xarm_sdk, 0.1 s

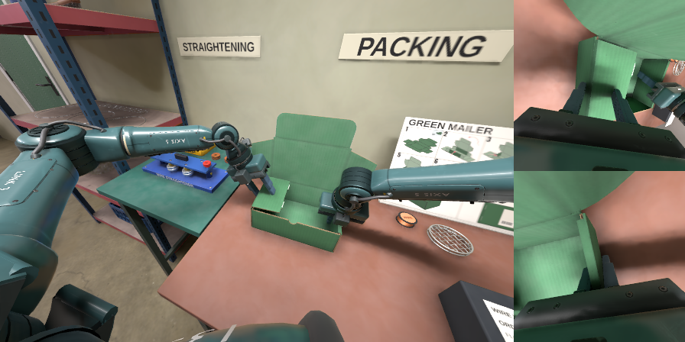R 503 -97 20, 33 -3 -94, -5 -100 2, 13. L 490 123 93, 13 -47 -87, -12 -88 46, 48. Base. Camera 109 27 450, 78 24 -58, 30 -95 0
right.set_servo_cartesian([503.3, -97.2, 19.9, 179.0, -19.1, -2.3])
right.set_gripper_position(101)
left.set_servo_cartesian([490.4, 123.1, 93.0, 152.2, -9.9, -2.5])
left.set_gripper_position(368)
base.move(0.0, 0.0, 0.0)

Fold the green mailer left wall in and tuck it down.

right.set_servo_cartesian([505.5, -100.8, -0.6, 178.3, -20.5, -2.3])
left.set_servo_cartesian([492.0, 122.2, 90.2, 152.2, -9.6, -2.6])
left.set_gripper_position(367)
base.move(0.0, -0.1, 0.0)
